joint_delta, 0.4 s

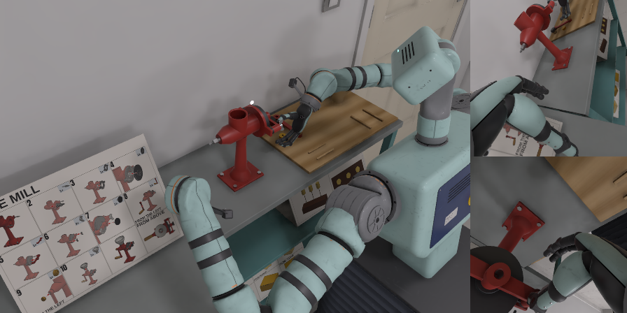R joints 80 47 -60 108 -88 56 -32, 459 78 977, 1 100 0, -21 0 -98, 58, tips 9 1 102, 20 71 106, 6 72 105. L joints -11 67 54 119 140 -113 13, 336 446 983, 0 -1 -100, -77 64 0, 81, tips 13 10 103, 18 -89 104, 3 -89 105. Torso joints 179. Base. Camera -236 818 1779, 58 -47 -67, -63 -77 0

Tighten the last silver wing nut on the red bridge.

R501503502501502502498494t504506501i500500500m500500500 L500500501500501500500500 B500500500
